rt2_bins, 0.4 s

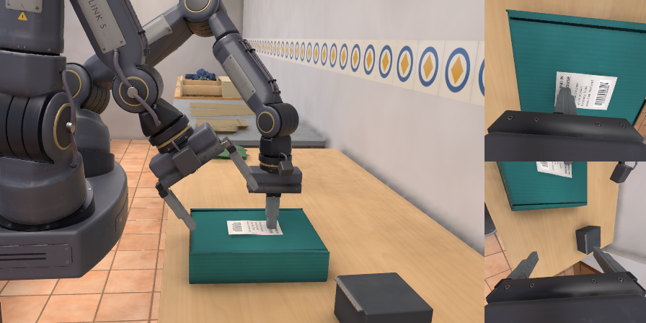R 350 -205 199, 57 -3 -82, 82 -5 57, 110. L 484 10 77, -1 0 -100, -100 5 1, 0. Base. Camera 274 -937 458, 14 96 -25, 99 -14 3

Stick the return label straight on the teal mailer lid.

0 128 128 128 128 128 128 0 117 129 141 128 128 128 255 128 128 128
